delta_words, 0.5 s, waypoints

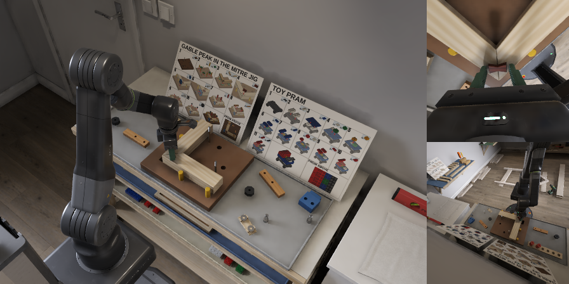R -155 1119 926, 0 100 0, 14 0 -99, 50. Base. Camera 1226, 0 75 66, 100 0 0

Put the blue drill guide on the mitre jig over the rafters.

R right 62 up 35 near 22 tipaway 1 ccw 5 tipright 5 open 34 B500500500
